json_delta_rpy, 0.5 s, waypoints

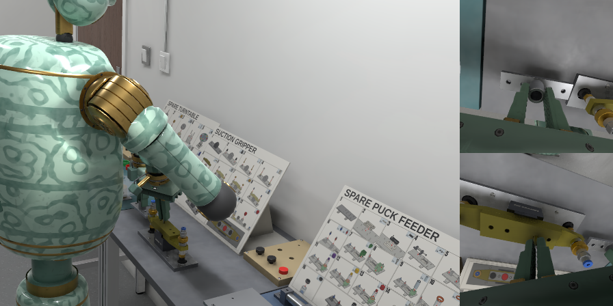R 329 -12 98, 23 8 -97, -34 94 0, 5. L 371 163 70, 1 -1 -100, -18 -98 0, 23. Base. Camera -520 -1181 741, 65 70 -30, 75 -66 7

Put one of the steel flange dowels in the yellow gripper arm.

{"right": {"position": {"x": 0.7, "y": 0.0, "z": -3.3}, "grip": 0.16}, "left": {"position": {"x": 0.1, "y": -0.1, "z": 0.3}, "grip": 0.12}}
